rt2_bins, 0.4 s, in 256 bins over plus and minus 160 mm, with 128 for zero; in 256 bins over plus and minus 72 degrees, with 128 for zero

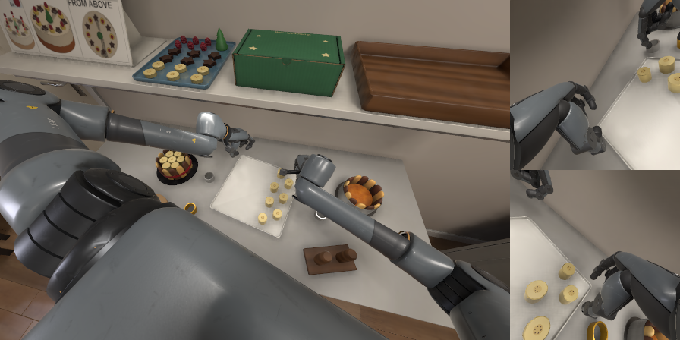R 511 68 90, 1 -1 -100, 94 34 0, 29, tips 17 15 124, 26 78 125, 6 44 75, -13 40 67. L 490 320 106, 0 -1 -100, -97 26 0, 19, tips 17 -22 108, 26 -71 109, 6 -44 75, -13 -40 67. Base. Head 30 56. Camera 112 36 660, 48 28 -83, 50 -87 0

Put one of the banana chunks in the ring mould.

0 121 139 122 128 128 128 177 128 128 128 128 128 128 128 128 128 128 128 128 128 128 128 128 128 128 204 128 128 128 128 128 128 128 128 128 128 128 128 128 128 128 128 128
